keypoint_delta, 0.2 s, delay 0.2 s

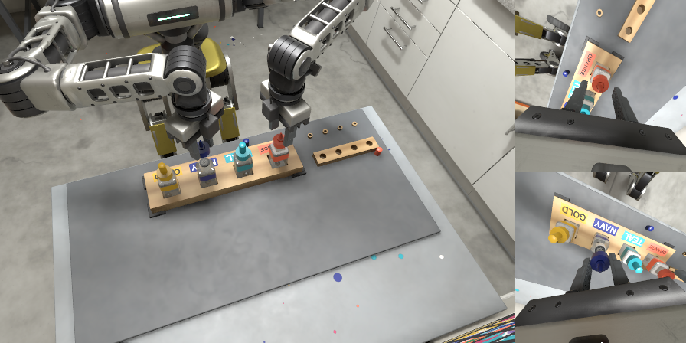R -106 596 426, 0 100 0, 60 0 80, 32. L 65 615 483, 0 100 0, 54 0 -84, 46. Base. Camera 763, 2 85 53, 100 -2 0

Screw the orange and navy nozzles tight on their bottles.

R499537500506499508494499492 L500524500501499500501499500 B500500500
